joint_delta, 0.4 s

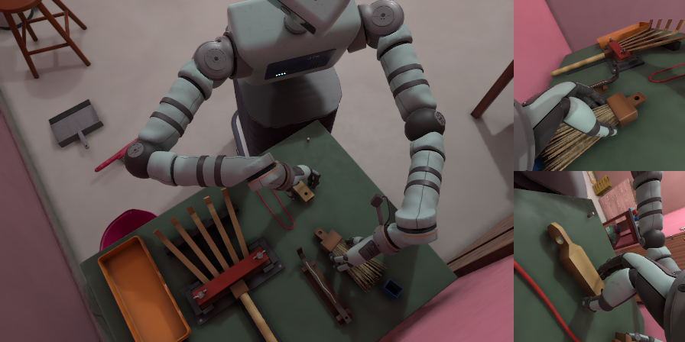R joints 87 68 -52 119 127 -72 -32, 494 -87 16, 26 11 -96, -39 92 0, 46, tips 13 10 104, 18 68 106, 4 69 105. L joints 98 25 -39 50 118 -90 15, 672 -44 20, -36 -24 -90, -55 83 0, 41, tips 13 -11 106, 22 -63 105, 3 -66 106. Torso joints 73. Base. Camera 856 -251 947, -43 6 -90, 25 97 -5

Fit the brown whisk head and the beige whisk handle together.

R500500500499500500500473t502518500i501489500m499490501 L500499500499500500498485t499471495i499515497m500513497 B500500500
